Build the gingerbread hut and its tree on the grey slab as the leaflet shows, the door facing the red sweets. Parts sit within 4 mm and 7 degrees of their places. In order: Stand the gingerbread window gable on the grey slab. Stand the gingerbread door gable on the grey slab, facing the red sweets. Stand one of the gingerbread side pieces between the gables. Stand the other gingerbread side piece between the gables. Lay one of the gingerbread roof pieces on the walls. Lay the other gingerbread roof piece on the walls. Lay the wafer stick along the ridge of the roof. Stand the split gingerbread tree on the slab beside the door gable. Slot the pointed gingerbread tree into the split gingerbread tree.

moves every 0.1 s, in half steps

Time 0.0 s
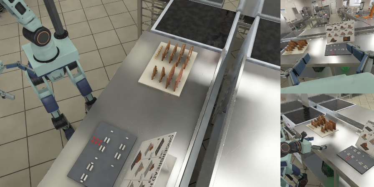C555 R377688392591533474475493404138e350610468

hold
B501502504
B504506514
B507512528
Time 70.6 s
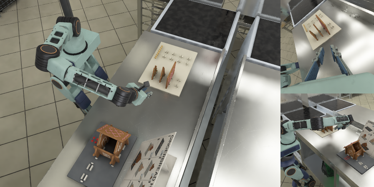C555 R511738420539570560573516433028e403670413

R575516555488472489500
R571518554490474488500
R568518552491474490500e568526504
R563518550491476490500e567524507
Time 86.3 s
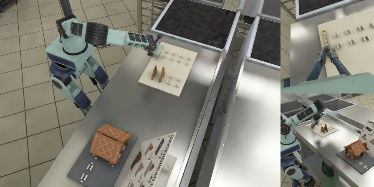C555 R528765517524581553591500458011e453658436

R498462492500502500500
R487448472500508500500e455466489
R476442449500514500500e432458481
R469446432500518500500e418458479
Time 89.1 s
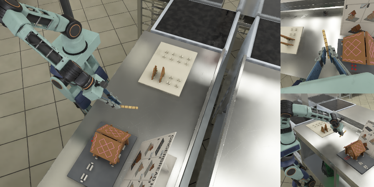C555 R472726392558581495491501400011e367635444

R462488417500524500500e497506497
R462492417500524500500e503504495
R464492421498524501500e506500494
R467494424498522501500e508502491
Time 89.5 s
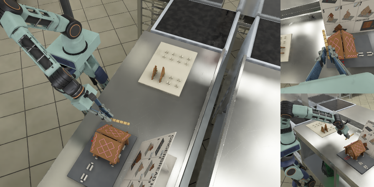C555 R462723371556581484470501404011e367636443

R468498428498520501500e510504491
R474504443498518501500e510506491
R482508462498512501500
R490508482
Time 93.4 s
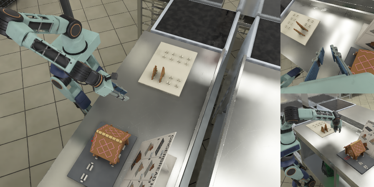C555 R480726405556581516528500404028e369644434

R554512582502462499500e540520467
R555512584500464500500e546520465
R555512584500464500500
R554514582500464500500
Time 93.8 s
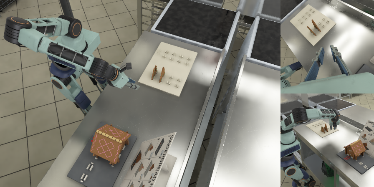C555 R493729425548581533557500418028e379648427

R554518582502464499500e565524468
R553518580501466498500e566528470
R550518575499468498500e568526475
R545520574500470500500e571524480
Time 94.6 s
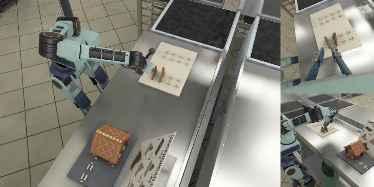C555 R514739459527581552588501453028e411658418

R528536550501488498500e549526496
R519534534500494500500e532522496
R510524520
R505510509499500498500
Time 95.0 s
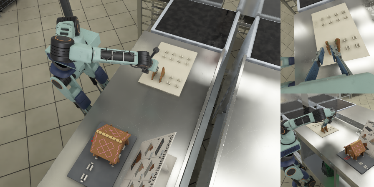C555 R519746467524581554591501458028e420662418

hold
hold
R500500500
hold
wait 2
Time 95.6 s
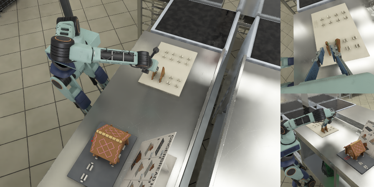C555 R519746467525581553591500458028e419662418

R504512507
R507524517
R509530522501500502500
R509532522
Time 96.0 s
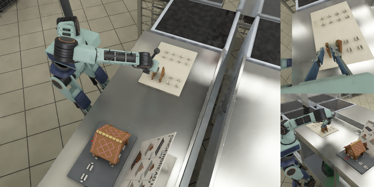C555 R521751471524581554591501458028e423663418

R510530520
R507524517
R505514509
R501506504
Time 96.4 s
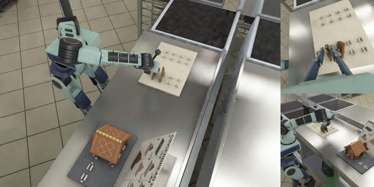C555 R522756474524581554591501458028e427665418

hold
R500500500
hold
R500500500500500500472
hold
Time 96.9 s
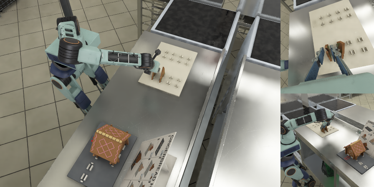C555 R522756474524581554591501458025e427665418

hold
hold
hold
hold
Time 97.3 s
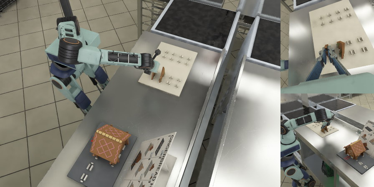C555 R522756474524581554591501458007e427665418

hold
hold
R500478500e494494500
R499456496498498499500e484482503
R493436485495494491500e468470504
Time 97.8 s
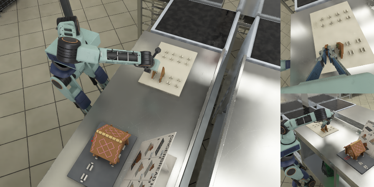C555 R522753474524581553591500458007e425663419

R486426475493490483500e448468501
R480430460487486477500e433474499
R476446455484482474500e430484496
R476458455484480474500e432492496
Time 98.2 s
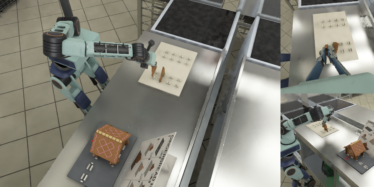C555 R519738467532582548593484467007e411657419

R475464453482480474500e434496497
R475470453480482475500e435500499
R475476453478482477500e440500502
R475478451477482478500e442502503
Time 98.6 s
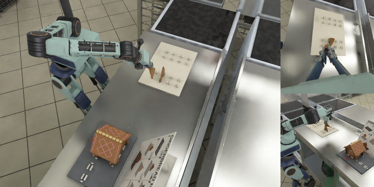C555 R512730455543581540590459487007e397656419

R475480453475482478500e443502505
R475482453473482481500e448500507
R475484453472482483500e450500509
R475484451470482484500e450504509
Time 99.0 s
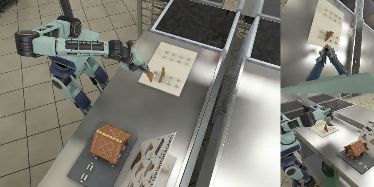C555 R507725445550581530583445509007e385657420

R473486454471482486500
R475488453471482488500
R475488453469482488500
R475488453470482490500
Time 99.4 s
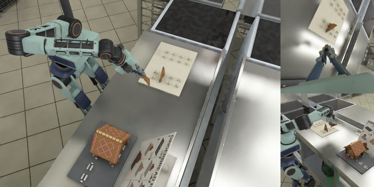C555 R502723435555581520576442530007e375657423

R475490453468482491500e464506511
R475492453467482493500e466506510
R473492454467484495500e468502512
R475490451468484497500
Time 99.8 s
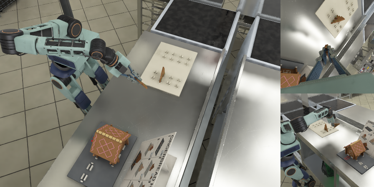C555 R495720424558581506565449556007e367658425

R475492451466482500500
R473494454467482502500
R473492454468482504500
R473492452466482504500e483500512
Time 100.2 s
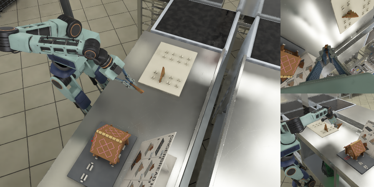C555 R489719413558581493556467576007e362658428

R475494451466484506500e485500511
R473494454469484507500
R473494454467482510500
R473494452468482512500
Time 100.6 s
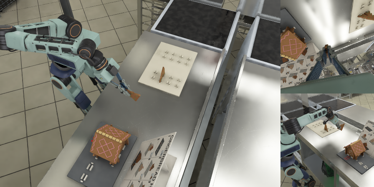C555 R483717402555581480546490588007e358658431

R475494451471484513500
R473494452471482515500
R473494452470482518500e499492504
R473494452470484519500e501492504
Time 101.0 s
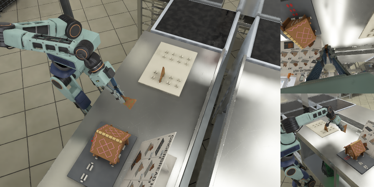C555 R477716392549581469533516593007e357656432

R473494452472484519500
R473494452475482520500
R473494454475482522500
R473494454476482524500
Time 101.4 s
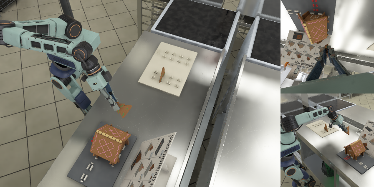C555 R471715381542581459515538591007e358653434

R473494452477482526500
R473496452479484527500e514490498
R473496454481484527500
R472498454482482529500
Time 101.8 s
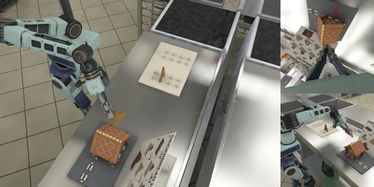C555 R466714372532582452497552586007e361651433

R472500454483482528500
R473500452486482529500
R473500452486484531500e522494491
R473502454488484531500e524498489
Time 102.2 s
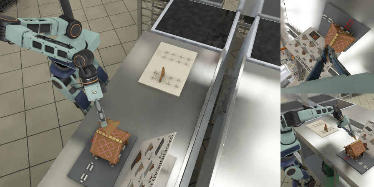C555 R459714360519582446470558576007e365649432

R473504454491482532500e524498489
R471506452491482534500e526498488
R473508454493482533500
R473510454495482533500
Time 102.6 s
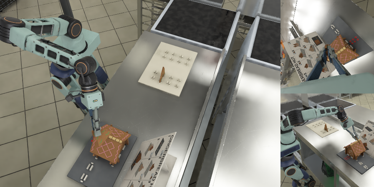C555 R453715350507582443445551567007e371649430

R473512454497484532500
R472516454499484532500e528512481
R473518454502482533500e527518479
R472526454502482533500e529520479
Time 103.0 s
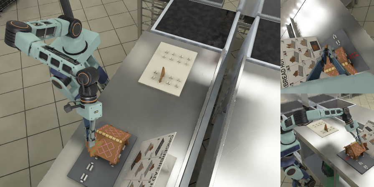C555 R447719339494582443426535558007e378651425

R473530454504482532500e531522478
R473540454505482532500e532528476
R474552456507482531500e532534474
R478560463508486525500e528536475
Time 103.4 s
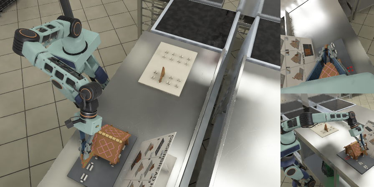C555 R441728329482582445413512548007e385657420

R483566472506488519500e522538477
R488570483504492513500e513538481
R493570490502496508500e510536484
R497560497e505528488
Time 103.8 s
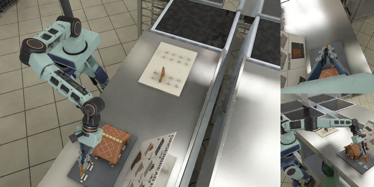C555 R438741325476582448410501543007e389666415

R500544500e500520494
R500524500
R500510500
hold
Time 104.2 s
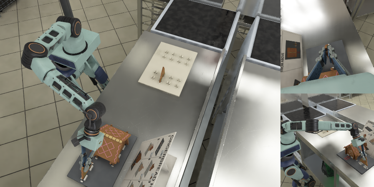C555 R438749324476582447409501542007e389669414

hold
hold
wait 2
R498508501
R496516499
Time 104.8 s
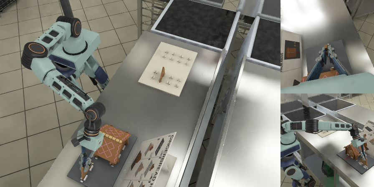C555 R438750324476582447409501543007e389669414

R494518500
R496518499
R500516500
R502514499
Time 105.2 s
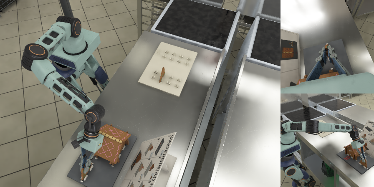C555 R437754324476582447409501543007e389671414

R500510500
hold
hold
R501502502
R501496502
